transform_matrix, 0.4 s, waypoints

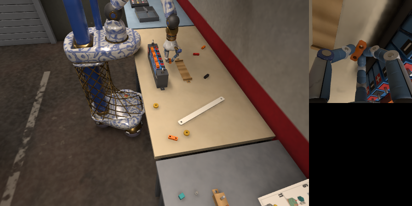R 379 -231 920, 1 0 -100, -99 15 -1, 13, tips 0 -20 147, 10 8 144, -8 8 145. Base. Camera 72 -1174 1607, 15 64 -75, 98 -19 3
matrix: -0.149 -0.989 0.008 0.379 -0.989 0.149 -0.005 -0.231 0.004 -0.009 -1.000 0.920; gripper: 0.013; thumb: 0.000 -0.020 0.147; index: 0.010 0.008 0.144; middle: -0.008 0.008 0.145
base: 0.000 0.000 0.000

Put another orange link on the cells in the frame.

matrix: 0.409 -0.912 0.022 0.371 -0.913 -0.409 0.003 -0.222 0.006 -0.021 -1.000 0.982; gripper: 0.000; thumb: 0.000 -0.010 0.143; index: 0.007 0.003 0.142; middle: -0.004 -0.002 0.141
